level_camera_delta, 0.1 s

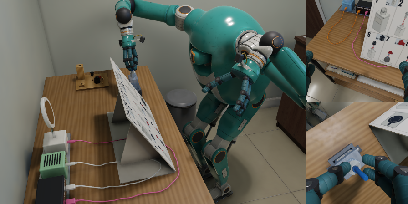R -105 596 1221, 15 92 -35, -33 -29 -90, 17, tips 0 -18 146, 12 16 147, -12 16 147. L 203 486 759, -68 61 -41, -50 3 87, 126, tips 0 75 145, 12 -74 147, -12 -74 147. Base. Camera 1542, -1 55 84, 100 2 0

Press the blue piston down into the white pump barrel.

R500487500500500500499t500500500i500500500m500501500 L500500500
